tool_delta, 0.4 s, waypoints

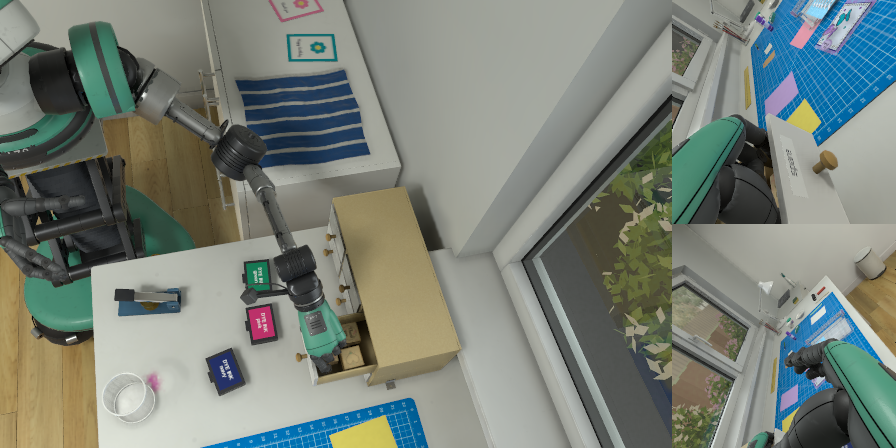R -351 802 398, 99 7 -9, -10 8 -99, 96, tips 15 -12 123, 21 106 124, 4 106 125, -13 107 122, -28 104 102. L 72 1105 304, 27 96 -6, -26 13 96, 27, tips 15 -18 124, 15 -75 125, 6 -45 62, -10 -42 56, -22 -42 51. Camera 1224, 8 88 48, 100 -9 0

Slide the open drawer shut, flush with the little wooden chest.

R500500500 L492495437503491499501t500500500i500499500m500501506r500502506l501502506
